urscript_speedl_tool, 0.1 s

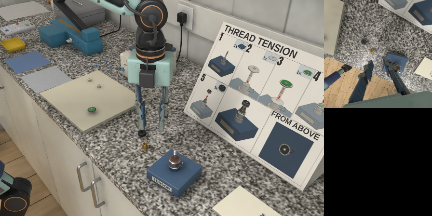R -26 504 653, 0 100 0, 99 0 -17, 35. Base. Camera 621, 0 58 82, 100 0 0

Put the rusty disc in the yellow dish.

speedl(in_tool([-0.141, 0.156, -0.042, 0.00, 0.00, 0.00]), a=5)
rq_move(190)
set_base([0.000, 0.000, 0.00])
